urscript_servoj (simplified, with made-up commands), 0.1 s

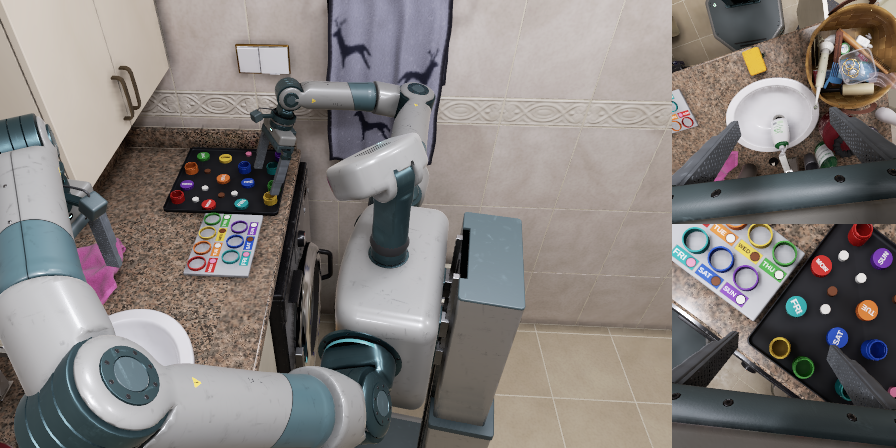R joints 94 93 -85 117 -81 79 -14, 466 -513 974, 27 21 -94, 61 -79 0, 128. L joints 153 35 -118 96 -41 100 -128, 475 216 1301, 0 0 -100, 0 100 0, 128. Torso joints 647. Base. Camera -9 654 1918, 17 -72 -67, -98 -22 -1
right: servoj([1.6475, 1.6306, -1.4774, 2.0378, -1.4150, 1.3857, -0.2453])
right: rq_move(0)
left: servoj([2.6620, 0.6132, -2.0559, 1.6678, -0.7145, 1.7366, -2.2352])
left: rq_move(0)
set_torso([0.647])
set_base([0.000, 0.000, 0.0000])

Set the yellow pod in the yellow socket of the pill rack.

right: servoj([1.6326, 1.6409, -1.4906, 2.0483, -1.4241, 1.3605, -0.2488])
right: rq_move(80)
set_base([0.000, 0.000, 0.0001])
